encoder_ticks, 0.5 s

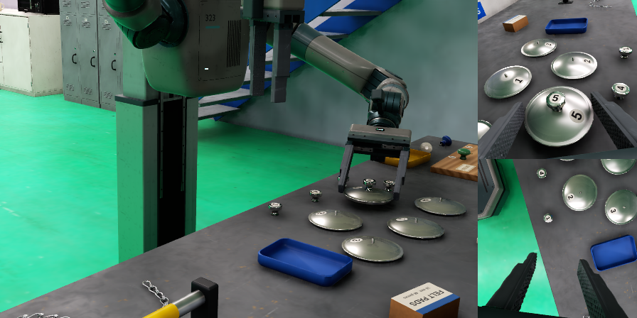R joints -38 132 35 92 122 -79 138, 596 -434 243, 0 0 -100, 92 -39 0, 60. L joints 64 15 -76 88 -113 35 -3, 685 -192 32, 30 -81 -50, -94 -34 0, 97. Torso joints 653. Camera 1195 -1265 413, -60 76 -27, 78 63 4
1619,3547,2447,3096,3434,1147,3615,60,2776,2222,1179,3047,761,2441,2015,97,653

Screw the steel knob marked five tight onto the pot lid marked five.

1619,3548,2447,3096,3434,1147,3616,60,2762,2220,1177,3040,747,2433,2017,88,653
